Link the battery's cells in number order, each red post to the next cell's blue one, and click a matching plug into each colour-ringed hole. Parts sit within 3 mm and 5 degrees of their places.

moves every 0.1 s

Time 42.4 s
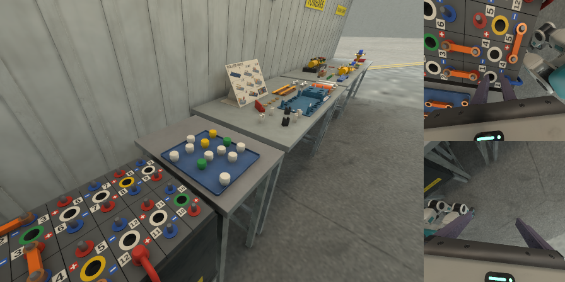C534 R623567300500600500599500512128e634517228 L409600262498600493593499462029e363541213

L451500481501483500500
L451500481501482501500e511495443
L451500481501482501500e514499452
L452500481501483501500e515499458
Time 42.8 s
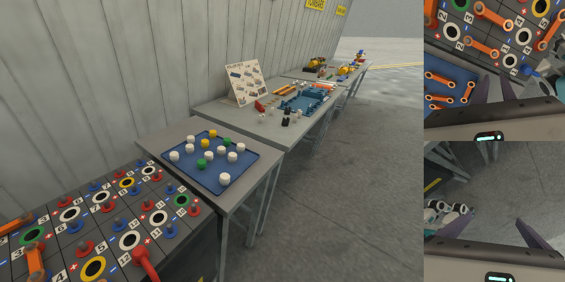C534 R623568300500600500599500513128e634517228 L387600254500600494599499488029e367539188

L452500481501483501500e516495464
L451500481501483501500e514496473
L451499481501483501500e512499479
L451500481501483501500
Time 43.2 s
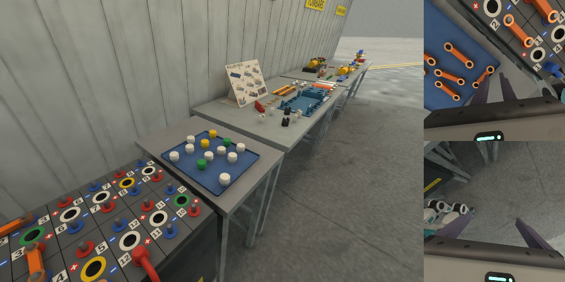C534 R623568300500600500599500513128e634517228 L366600246501600496599499514029e374538175

L451501480501482501500
L451500481501482501500
L451500481501483501500e503500496
L452502481501483501500e500503500
